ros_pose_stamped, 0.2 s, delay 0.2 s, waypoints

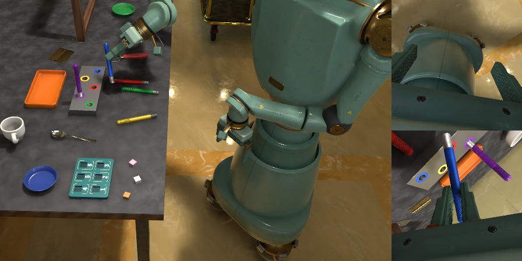R 502 -396 917, 75 -29 -60, 63 58 51, 13. L 284 -22 665, 0 0 -100, 0 -100 0, 110. Camera 1046 564 1712, -49 -50 -72, -76 65 7
right_pose: {position: {x: 0.5018, y: -0.3957, z: 0.9174}, orientation: {x: 0.454, y: 0.771, z: 0.073, w: 0.441}}
right_gripper: {position: 0.0128}
left_pose: {position: {x: 0.2839, y: -0.0224, z: 0.6648}, orientation: {x: -1.000, y: 0.000, z: 0.001, w: 0.000}}
left_gripper: {position: 0.1100}

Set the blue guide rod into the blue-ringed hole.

right_pose: {position: {x: 0.5095, y: -0.4508, z: 0.9235}, orientation: {x: 0.155, y: 0.853, z: -0.065, w: 0.494}}
right_gripper: {position: 0.0002}
left_pose: {position: {x: 0.2833, y: -0.0223, z: 0.6647}, orientation: {x: -1.000, y: 0.000, z: 0.000, w: 0.000}}
